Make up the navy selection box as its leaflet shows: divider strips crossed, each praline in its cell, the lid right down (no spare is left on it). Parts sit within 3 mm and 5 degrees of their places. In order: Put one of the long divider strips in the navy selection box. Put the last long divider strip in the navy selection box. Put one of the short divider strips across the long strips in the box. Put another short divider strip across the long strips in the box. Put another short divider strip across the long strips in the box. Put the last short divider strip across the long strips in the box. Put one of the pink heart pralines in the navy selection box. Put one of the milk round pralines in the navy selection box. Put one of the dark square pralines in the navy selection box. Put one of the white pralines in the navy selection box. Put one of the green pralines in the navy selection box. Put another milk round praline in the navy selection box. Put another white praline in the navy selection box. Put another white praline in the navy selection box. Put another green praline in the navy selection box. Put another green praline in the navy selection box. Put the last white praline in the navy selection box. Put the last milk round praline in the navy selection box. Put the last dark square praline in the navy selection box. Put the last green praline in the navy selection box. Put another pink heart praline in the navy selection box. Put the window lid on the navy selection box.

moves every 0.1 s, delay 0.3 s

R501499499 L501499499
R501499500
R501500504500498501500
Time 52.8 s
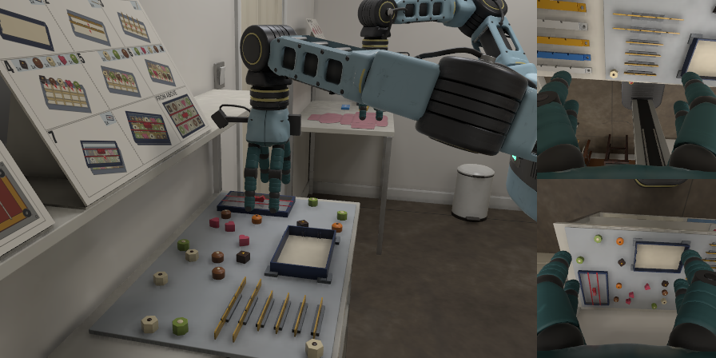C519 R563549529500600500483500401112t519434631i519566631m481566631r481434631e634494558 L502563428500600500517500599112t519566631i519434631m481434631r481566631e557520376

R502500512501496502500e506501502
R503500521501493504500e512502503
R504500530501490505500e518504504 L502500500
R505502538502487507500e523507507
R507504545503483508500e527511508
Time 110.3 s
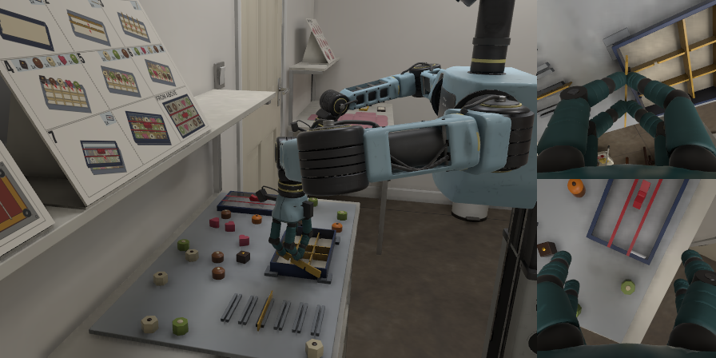C519 R526604581459591491480500598112t519434631i519566631m481566631r481434631e621540608 L515617478501600499557500582000t518506630i519493630m481495630r481505630e525544403

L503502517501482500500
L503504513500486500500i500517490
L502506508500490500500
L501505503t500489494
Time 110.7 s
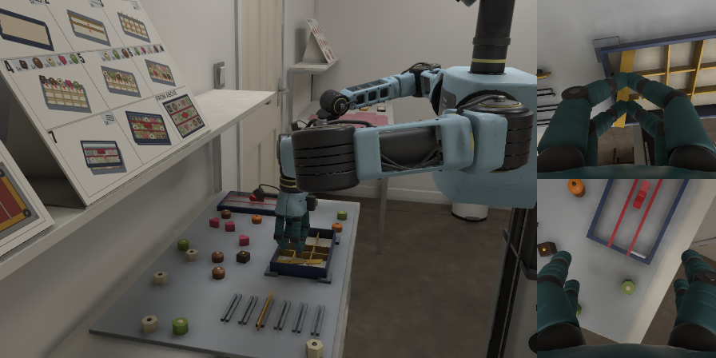C519 R526604581459591491480500598112t519434631i519566631m481566631r481434631e621540608 L515617485500600499534501594000t518504629i519496629m481495630r481505630e523545410

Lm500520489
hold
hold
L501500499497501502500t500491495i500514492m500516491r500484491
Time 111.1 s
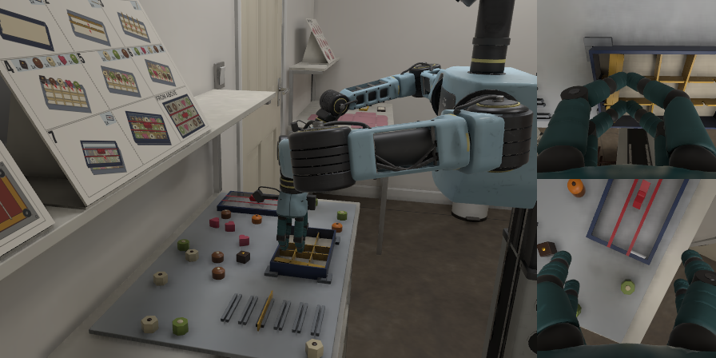C519 R526604581459591491480500598112t519434631i519566631m481566631r481434631e621540608 L516619488500600499523501597000t518505629i519495629m481495630r481505630e523546414

L501500499492503503500t500496497i500508495m500509494r500491494
L501501499486505505500t500504500i500498499m500498498r500502498
L500502499482506505500t500510502i500490502m500490501r500510501
L500505498480507506500i500490502m500490501r500510501
L500507497480507507500m500492502
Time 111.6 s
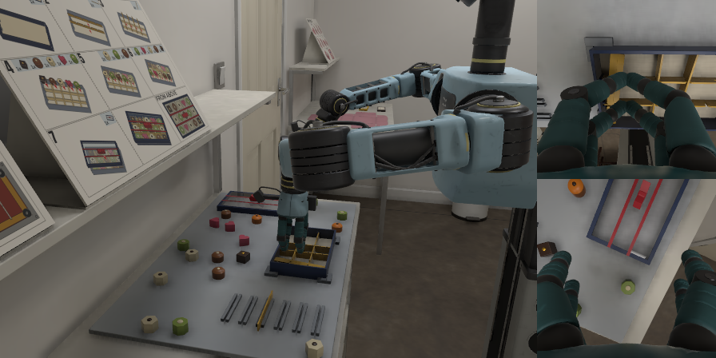C519 R526604581459591491480500598112t519434631i519566631m481566631r481434631e621540608 L516619487499600496524504597000t518506629i519495629m481495630r481505630e522546415

L500508497482506507500r500504501
L500508497485505506500i500499500m500499500r500501500
L500507497490503504500t501500500
L500507497t500499500m500501500r500499500
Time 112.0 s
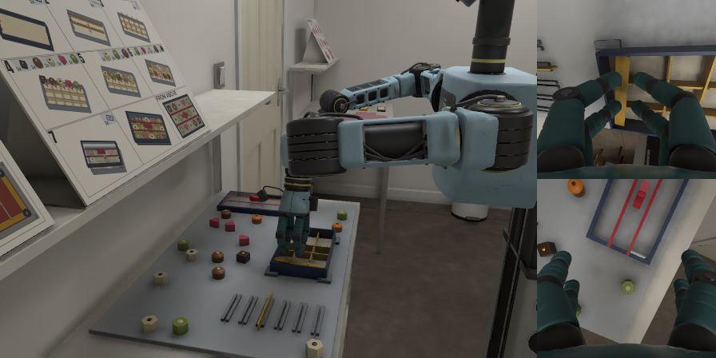C519 R526604581459591491480500598112t519434631i519566631m481566631r481434631e621540608 L515620487492596474530527591013t518515631i519486631m481486631r481514631e522545427

L500504498498501501500t500499500
Lt500499500i500501500m500501500r500499500
hold
hold
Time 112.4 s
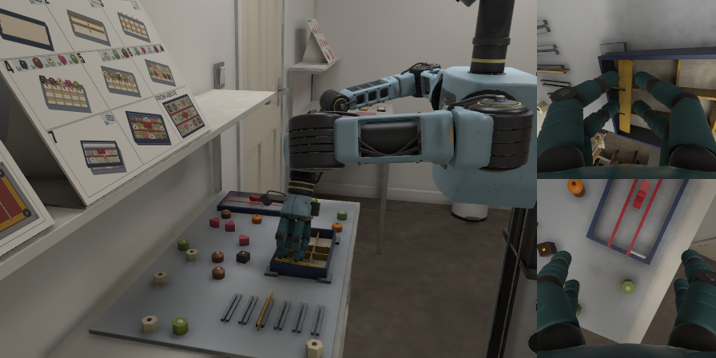C519 R526604581459591491480500598112t519434631i519566631m481566631r481434631e621540608 L515623486485591461532541585014t519515631i519485631m481485631r481515631e522546435

L501501499
L501503499
L501505499
L501505499
L501504498
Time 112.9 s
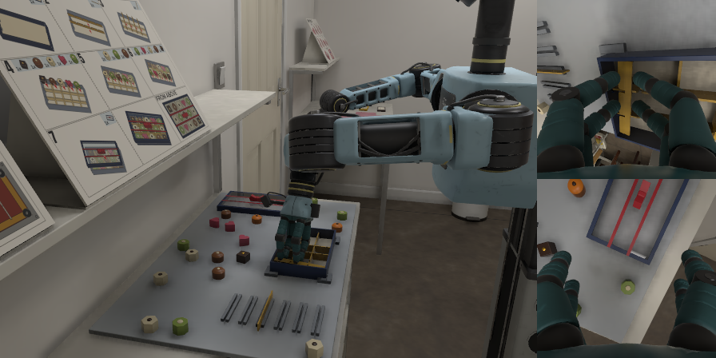C519 R526604581459591491480500598112t519434631i519566631m481566631r481434631e621540608 L515624486485591461533542585013t519514631i519486631m481485631r481515631e522546436

hold
L500502498
hold
L500501498
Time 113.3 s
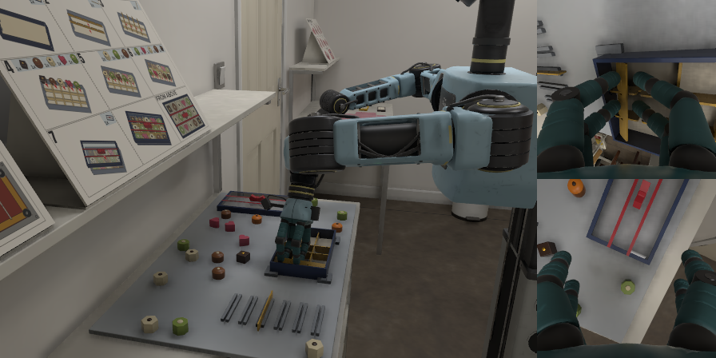C519 R526604581459591491480500598112t519434631i519566631m481566631r481434631e621540608 L515625486485591461533542585013t519514631i519486631m481485631r481515631e523547436

hold
hold
hold
L500498498506500498500t500495500i500504500m500505500r500496500
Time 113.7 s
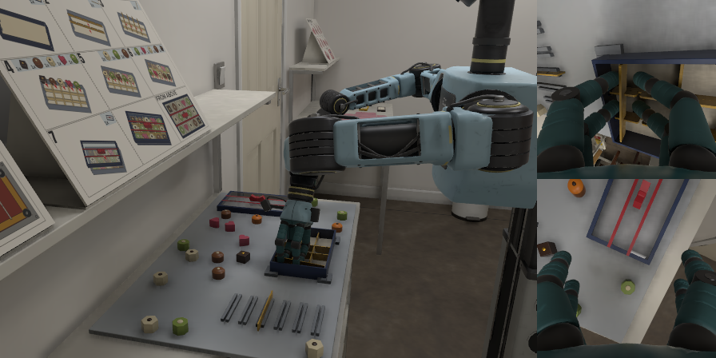C519 R526604581459591491480500598112t519434631i519566631m481566631r481434631e621540608 L515626485485591461533542585013t519514631i519486631m481485631r481515631e523547436

L500496498512500495500
L500494496516500494500t500495500i500504500r500496500
L499495495515500494500t500495500i500504500m500505500r500496500
L499496495511500496500t500495500i500504500m500505500r500496500
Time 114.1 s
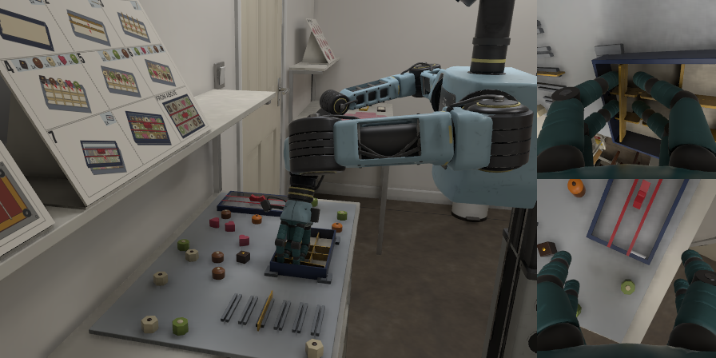C519 R526604581459591491480500598112t519434631i519566631m481566631r481434631e621540608 L515626485485591462533541585011t519514631i519486631m481486631r481514631e522547435

L499498496506500497500t500495500i500504500r500496500
L500499498503500499500t500500499i500499500m500502500r500498500
Lt500494497i500509496m500508496r500492496
Lt500489494i500517491m500516491r500484492
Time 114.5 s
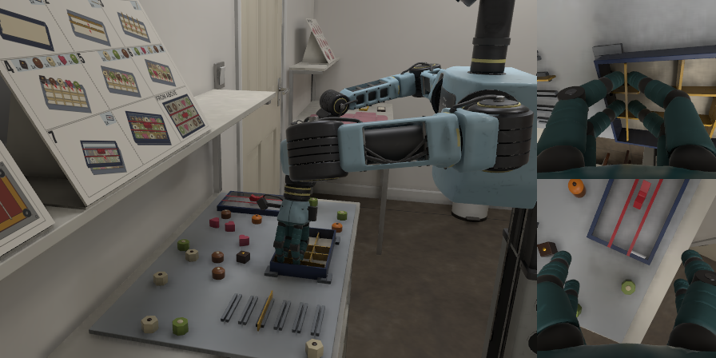C519 R526604581459591491480500598112t519434631i519566631m481566631r481434631e621540608 L515625485491597478535523591000t519507631i519491631m481492631r481509631e522547424

Lt500485492i500523487m500522487r500479488
L501498498
L501496499i500521489m500520489
L501493500502499499500t500487493
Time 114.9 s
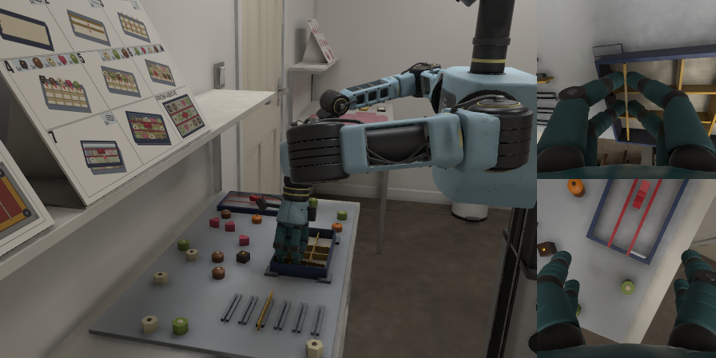C519 R526604581459591491480500598112t519434631i519566631m481566631r481434631e621540608 L514625484492598481536521591000t519506631i519492631m481493631r481508631e522547422

L500491501503497499500
L500489503507495498500
L500488505510493497500
L500490506512492496500e501497485
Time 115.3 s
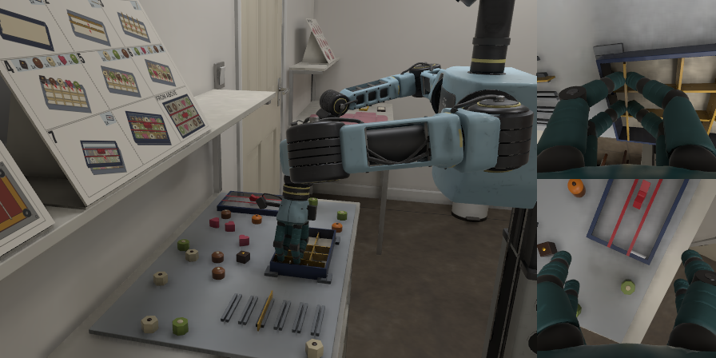C519 R526604581459591491480500598112t519434631i519566631m481566631r481434631e621540608 L515624484492598481535520591000t519505630i519492630m481494630r481507630e522546422

L501493506512492496500
L500496504510493497500
L501497503507495498500
hold
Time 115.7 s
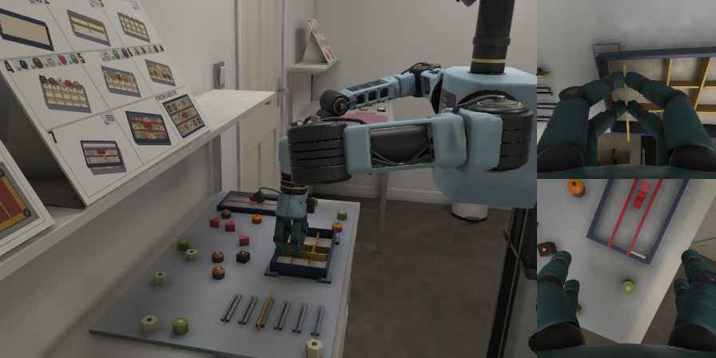C519 R526604581459591491480500598112t519434631i519566631m481566631r481434631e621540608 L514620486497600491529510595000t519505630i519492631m481494630r481507630e522545418

hold
hold
L500500499500501500500
L501500498500503500500
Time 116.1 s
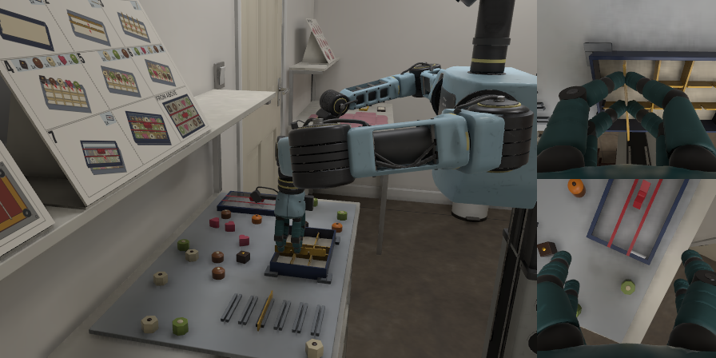C519 R526604581459591491480500598112t519434631i519566631m481566631r481434631e621540608 L515619488500600500523500597000t519505630i519492631m481494630r481507630e522545414

L502500498500506500500t500488494i500522488m500520488
L503502498
L502504499
L501506499501501500500
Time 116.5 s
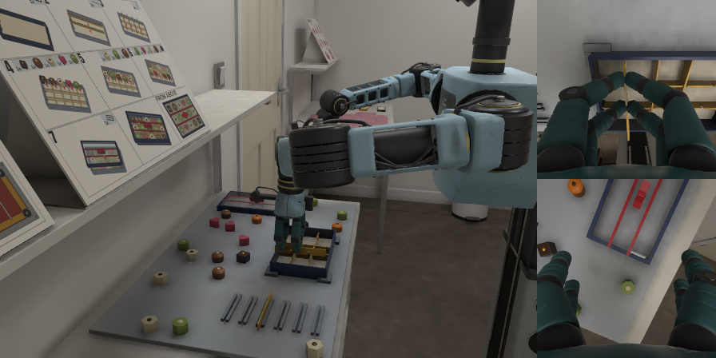C519 R526604581459591491480500598112t519434631i519566631m481566631r481434631e621540608 L515619488500600500525500597000t519505630i519492631m481494630r481507630e522545414

L500506499
L500506499
L501506499
L501506499
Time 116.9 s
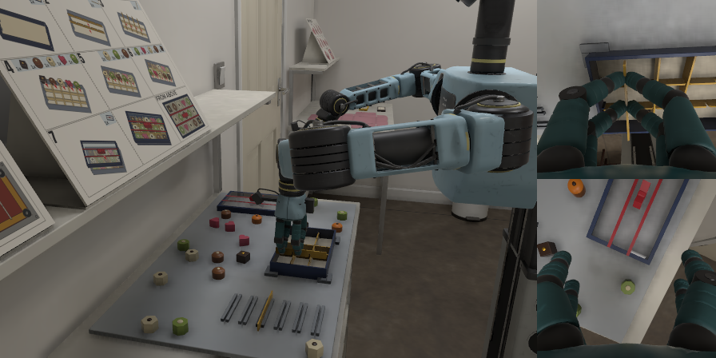C519 R526604581459591491480500598112t519434631i519566631m481566631r481434631e621540608 L515620488500600500528500596000t519505630i519492631m481494630r481507630e522546414

L501507499
L501507499
L501506499
L501506499
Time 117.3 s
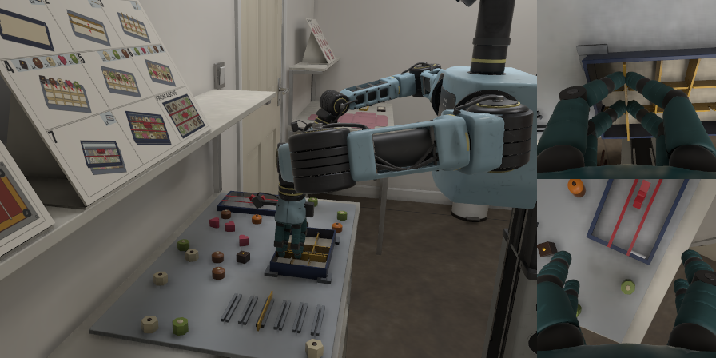C519 R526604581459591491480500598112t519434631i519566631m481566631r481434631e621540608 L515623488500600501528499596000t519505630i519492631m481494630r481507630e523547414

L500506499
L500506499
L500506499
hold
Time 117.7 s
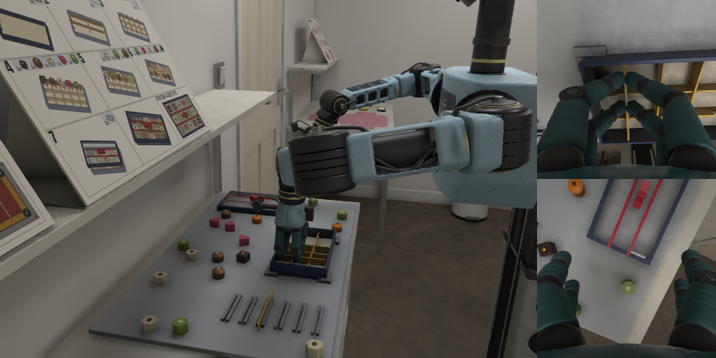C519 R526604581459591491480500598112t519434631i519566631m481566631r481434631e621540608 L515625488500600501528499596000t519505630i519492631m481494630r481507630e523548415

hold
L501501498
hold
hold
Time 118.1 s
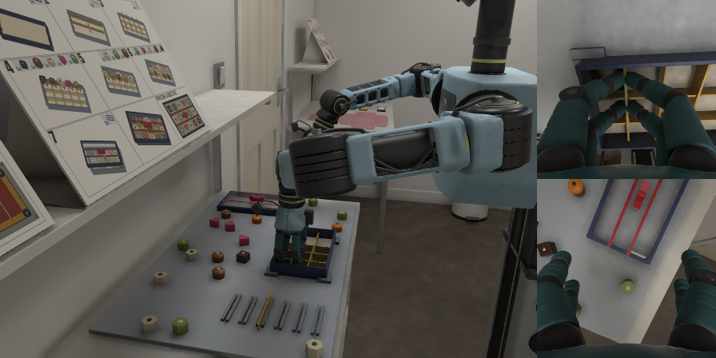C519 R526604581459591491480500598112t519434631i519566631m481566631r481434631e621540608 L515627488500600501528499596000t519505630i519492631m481494630r481507630e523549415

L501500499t500491496i500517491m500515492r500485492
Lt500497499i500506498m500505498r500495498
Lt500501500i500499500m500499500r500501500
L501499499t500503500i500497500m500497500r500503500
L501497499t500505500i500495500m500495500r500505500
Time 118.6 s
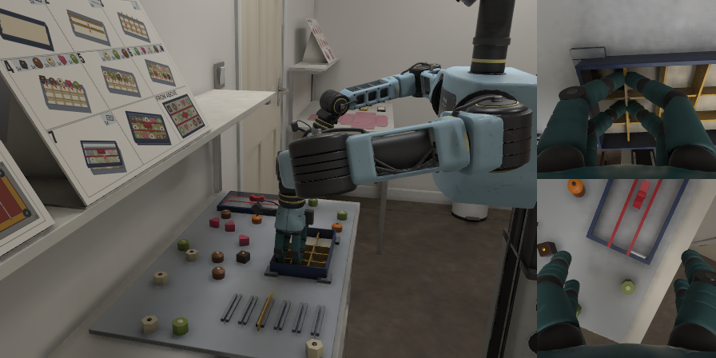C519 R526604581459591491480500598112t519434631i519566631m481566631r481434631e621540608 L515627488500600501528499596000t519505630i519492631m481494630r481507630e523549415

L500493498499501500500t500508500i500493500m500493500r500507500
L500485497499502500500i500495500r500505500
L499478495500505500500i500498500
L498477490500510500500
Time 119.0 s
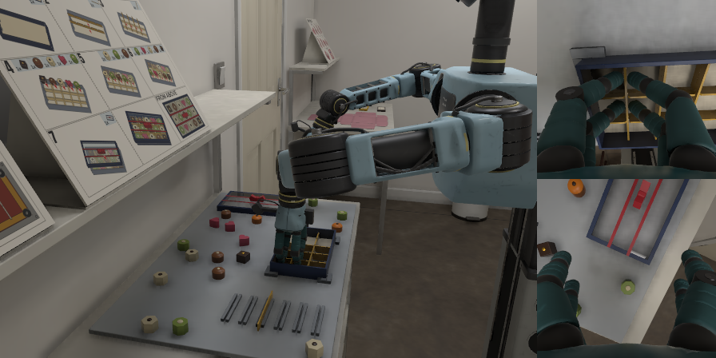C519 R526604581459591491480500598112t519434631i519566631m481566631r481434631e621540608 L515626488500600501528499596005t519509630i519488631m481490631r481511630e523549415

L496481484500515500500
L495487480500519500500
L494493478500521500500
L494497478499523500500
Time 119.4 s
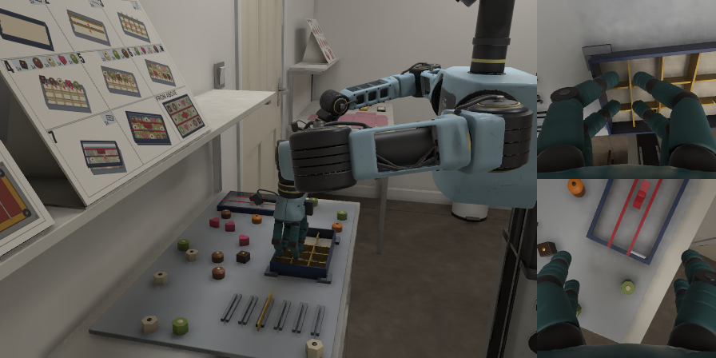C519 R526604581459591491480500598112t519434631i519566631m481566631r481434631e621540608 L514620486500600500536500593014t519515631i519485631m481485631r481515630e523546413

L494499478499523500500
L494499478500523500500
L494499477500522500500
L494499477500522500500
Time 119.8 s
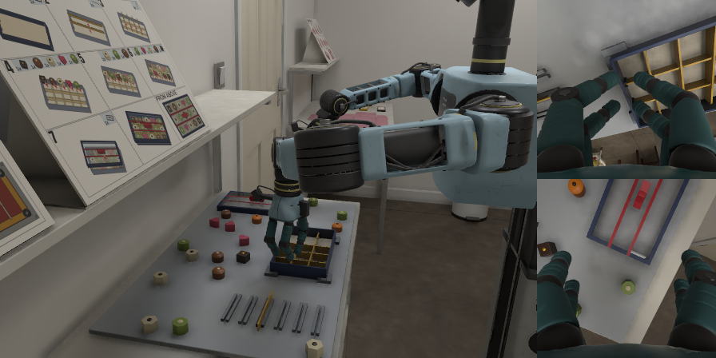C519 R526604581459591491480500598112t519434631i519566631m481566631r481434631e621540608 L512617479500600500558500582014t519515631i519485631m481485631r481515630e524544406

L494500477500522500500
L495500478500523500500
L495500478500523500500
L494500478499523500500
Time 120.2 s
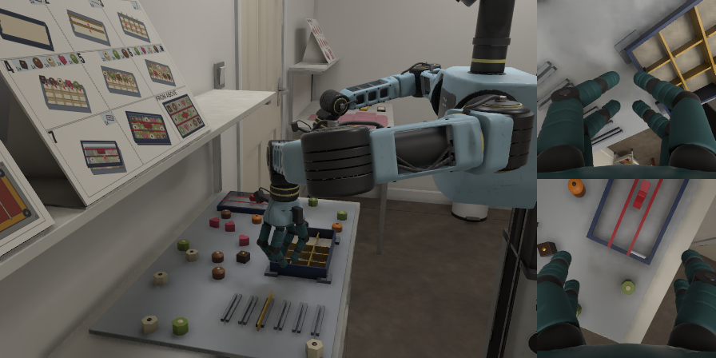C519 R526604581459591491480500598112t519434631i519566631m481566631r481434631e621540608 L510617472499600500577500563014t519515631i519485631m481485631r481515630e526543400

L494500478499522500500
L494500478499522500500
L494499478500522500500
L494499478500522500500
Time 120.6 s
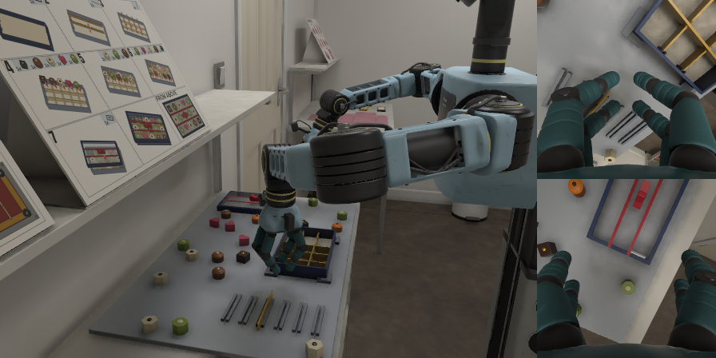C519 R526604581459591491480500598112t519434631i519566631m481566631r481434631e621540608 L508617464500600500592500540014t519515631i519485631m481485631r481515630e529543394

L494499478500523500500e508496487
L494500478500523500500e508494487
L494501478500522500500e508495488
L495503479499521500500e508500489
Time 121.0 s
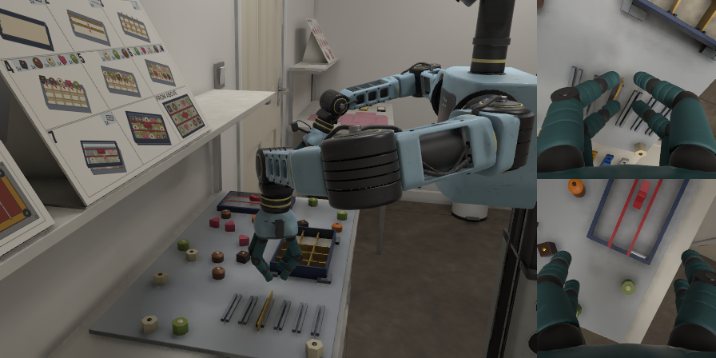C519 R526604581459591491480500598112t519434631i519566631m481566631r481434631e621540608 L505617457500600500599500514014t519515631i519485631m481485631r481515630e532542388

L496504482499519500500e506502492
L497508486499514500500
L498510490500509500500
L499508494500505500500
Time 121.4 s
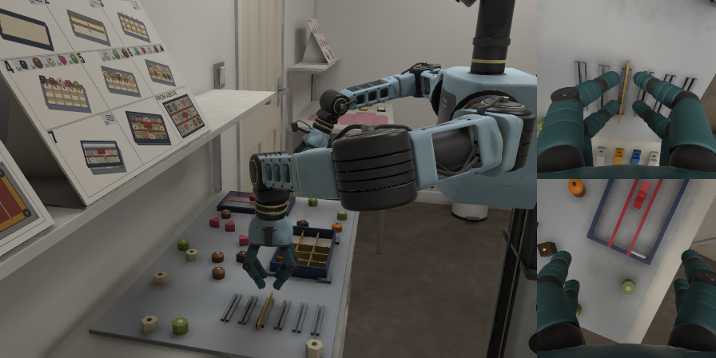C519 R526604581459591491480500598112t519434631i519566631m481566631r481434631e621540608 L503618450500600500599500488014t519515631i519485631m481485631r481515630e535541384

hold
L501501499
hold
hold
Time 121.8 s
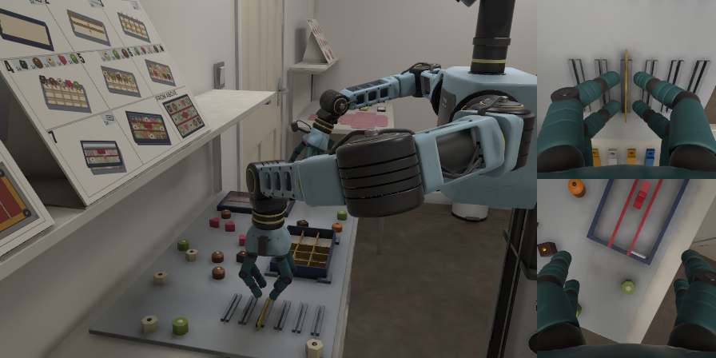C519 R526604581459591491480500598112t519434631i519566631m481566631r481434631e621540608 L502621447500600500597500477014t519515631i519485631m481485631r481515630e536542382

L501506501
L501513502500499500500
L501517502
L501516501
L501511500
